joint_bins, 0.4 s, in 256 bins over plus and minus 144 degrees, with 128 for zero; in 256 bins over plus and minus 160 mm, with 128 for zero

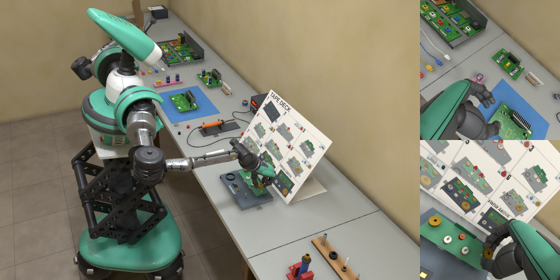R joints 97 108 -93 110 87 -46 4, 432 -510 69, -1 1 -100, 100 -1 -1, 14, tips 15 30 125, 23 58 125, 7 60 125, -10 43 56, -22 42 51. L joints 139 128 -101 128 93 -83 80, 364 424 199, 33 -72 -61, -53 -67 51, 32, tips 15 -24 124, 24 -70 125, 6 -70 125, -10 -40 66, -21 -39 60. Torso joints 192. Base. Camera -210 -1427 1096, 34 73 -60, 91 -41 2

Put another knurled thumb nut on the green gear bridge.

128 127 127 127 128 129 128 1 128 128 128 128 128 128 128 128 128 128 128 128 128 128 128 128 128 128 128 128 128 128 84 128 128 128 128 128 128 128 128 128 128 128 128 128 128 128 128 128 128 128
